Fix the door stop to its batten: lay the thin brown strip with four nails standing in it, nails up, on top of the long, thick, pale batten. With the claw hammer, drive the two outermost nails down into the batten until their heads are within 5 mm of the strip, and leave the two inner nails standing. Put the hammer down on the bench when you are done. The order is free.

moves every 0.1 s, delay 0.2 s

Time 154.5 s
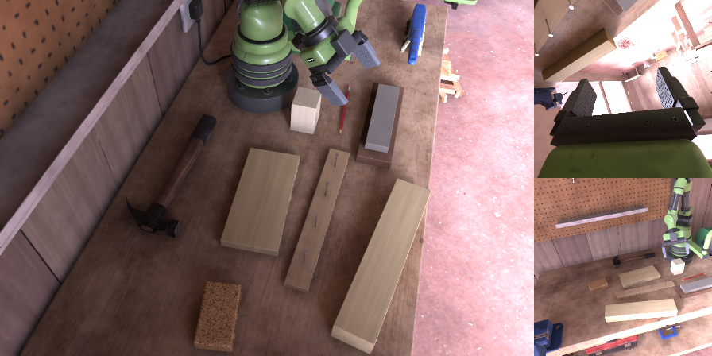C552 R545645425561574471562478575094

hold
R501501501499497501500
R502502501497493503460
R503503502494485506500
R504505503491478508500
R504507504489473510500
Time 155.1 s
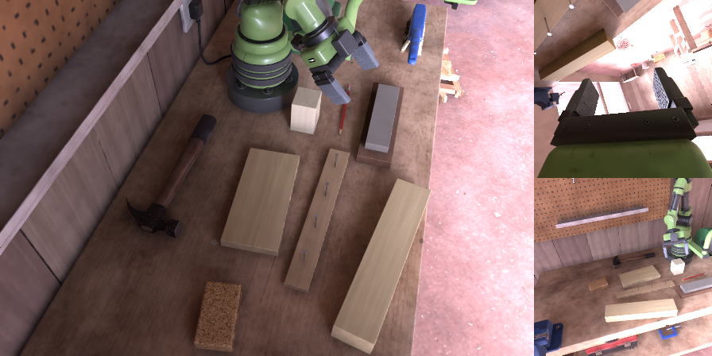C552 R545646425560575473558482580064

R504508504488470512500
R502509504488468512500
R501510504488467512500
R500510503488467512500
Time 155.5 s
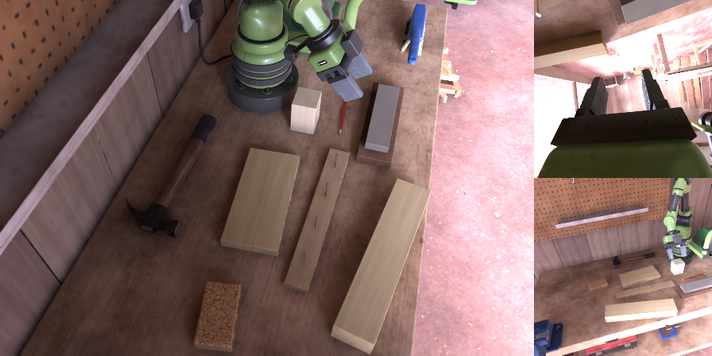C552 R547648426558580483530499595054

R499510503487467512500
R497511502488467512500
R496511501488467512500
R495511501488467512500
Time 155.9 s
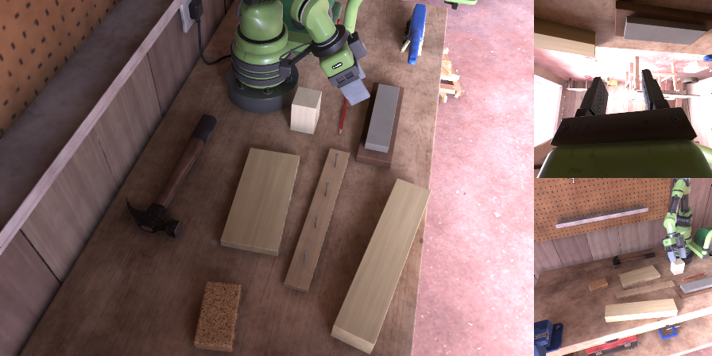C552 R546652427551585492492514599054

R494511500488467511500
R493511499489467511500
R492511499490466511500
R492511498490466511500
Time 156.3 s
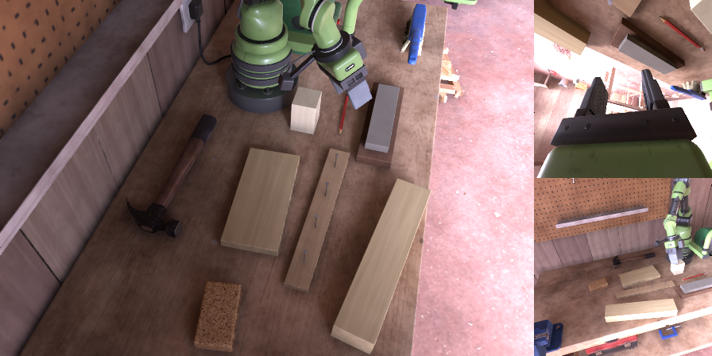C552 R545655427541591498454523586054

R491511497490466511500
R490511496490466511500
R490511495491466511500
R489510494491466511500
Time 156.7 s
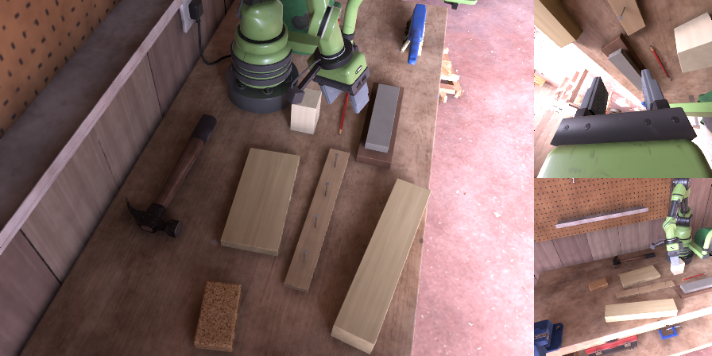C552 R542659427530595501422524558054

R489510493492466511500
R489510493492466512500
R490509492493466512500
R490509491493466512500
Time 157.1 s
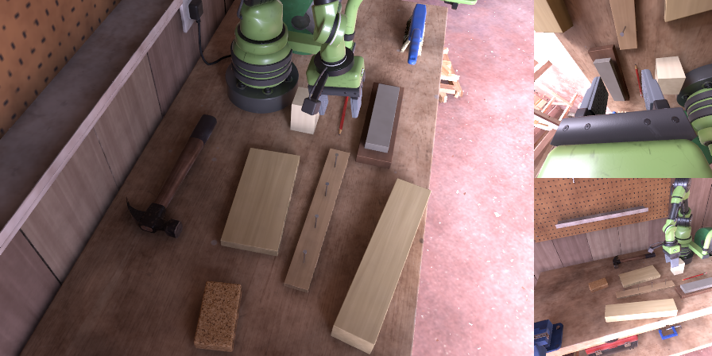C552 R538662424517599501404516522054

R489508490493465511500
R489508490494465511500
R490508490495465511500
R491507489495465512500
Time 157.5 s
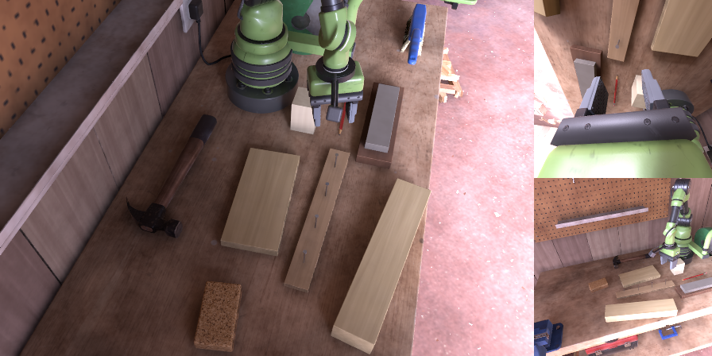C552 R534666421503600497403502477054

R491507488495466512500
R491506487496466512500
R492506487496466512500
R493506487497465513500
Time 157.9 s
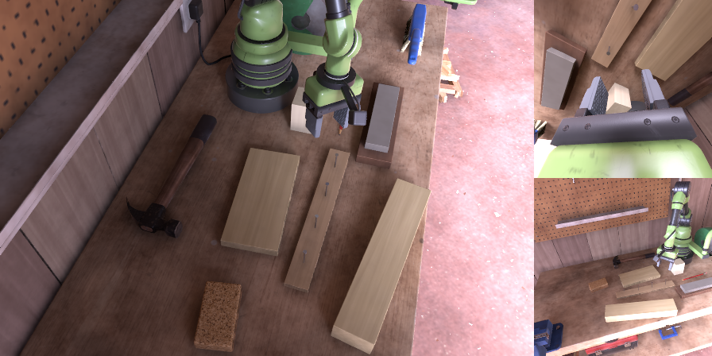C552 R531668417492599491420488442054

R494506487497465513500
R495506487498465513500
R495506487498465512500
R496506487499465513500
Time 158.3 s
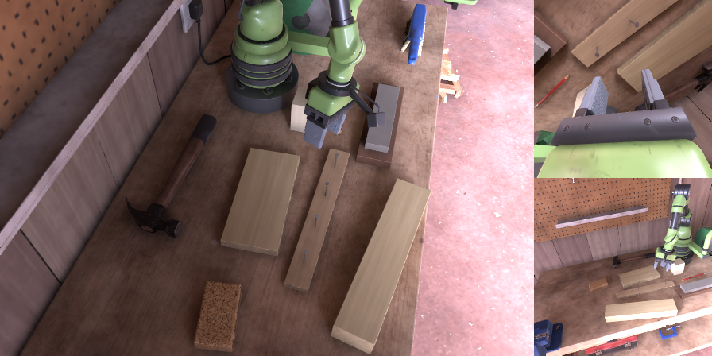C552 R530670414483597483447477418054

R497505487499465513500
R499505487499466513500
R500505487500466513500
R501506488500466513500
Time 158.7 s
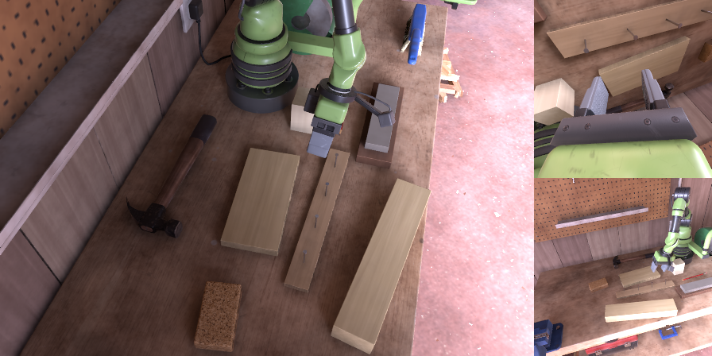C552 R529672409477594473492471405054

R501506489500466514500
R502506489501465514500
R503506490501465514500
R505507490501465514500
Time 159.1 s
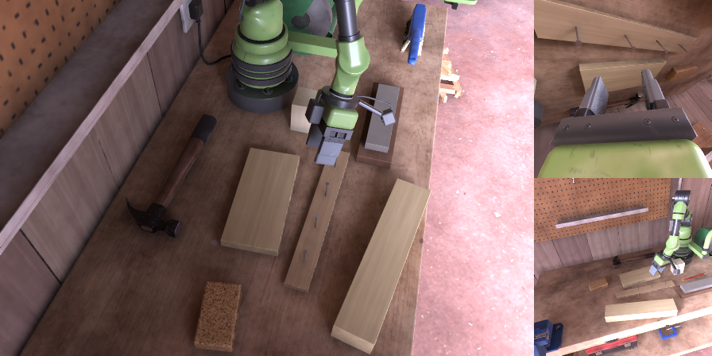C552 R529674406475591466528473408054

R506507491501466513500
R506508492502466513500
R507508494502466514500
R507508495502466514500
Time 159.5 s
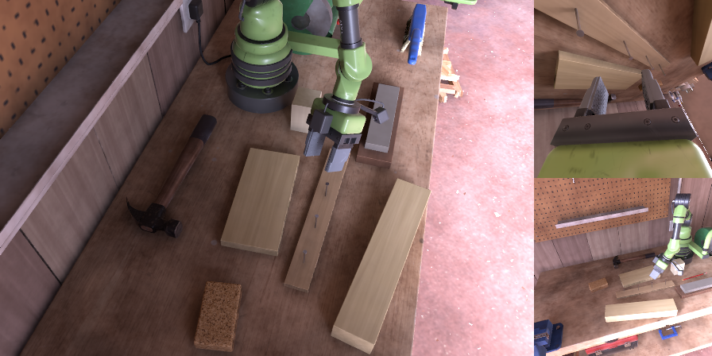C552 R531676402477587457569483430054

R508508496502467513500
R507508497502471511500
R507507498502477509500
R505504499501485506500
